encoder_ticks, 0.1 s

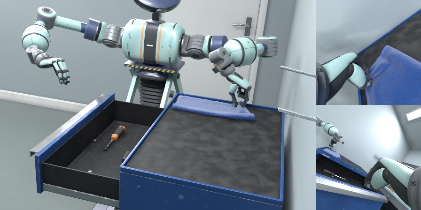R joints 127 61 -142 98 -151 -39 -114, 574 -217 227, 30 64 -71, 31 64 70, 0, tips 15 41 124, 21 51 126, 4 50 125, -12 51 122. L joints 137 76 -131 121 70 -114 125, 413 487 180, 0 3 -100, 2 -100 -3, 0, tips 15 -37 123, 16 -58 124, 7 -44 63, -10 -42 56. Torso joints 321. Camera 1979 574 779, -89 -25 -38, -29 96 6
3489,2741,430,3164,328,1608,751,0,15,41,124,21,51,126,4,50,125,-12,51,122,3605,2918,560,3420,2845,756,3474,0,15,-37,123,16,-58,124,7,-44,63,-10,-42,56,321

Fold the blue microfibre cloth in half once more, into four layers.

3488,2740,430,3163,328,1608,751,0,15,45,123,20,48,124,4,50,124,-12,52,122,3605,2916,560,3419,2847,758,3474,0,17,-46,119,18,-46,120,7,-45,63,-10,-43,56,321
